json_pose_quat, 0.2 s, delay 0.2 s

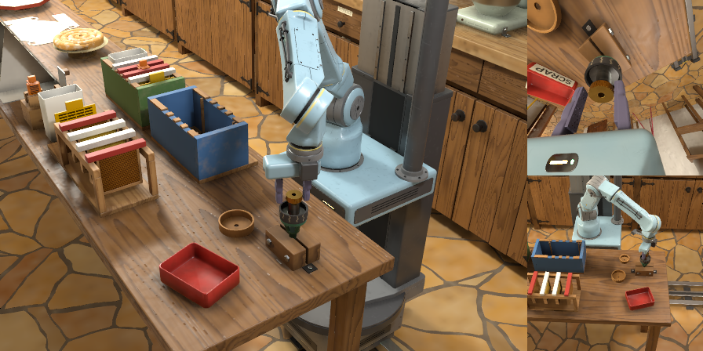R 450 358 965, -1 -1 -100, -91 41 0, 42. Base. Camera 1089 1165 1657, -47 -70 -53, -83 56 0
{"arm": {"position": [0.450, 0.358, 0.965], "rotation": [0.004, 0.544, -0.839, 0.001], "gripper": 0.042}, "base": [0.000, 0.000, 0.000]}

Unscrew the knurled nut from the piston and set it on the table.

{"arm": {"position": [0.462, 0.369, 0.965], "rotation": [0.002, 0.121, -0.993, 0.004]}}
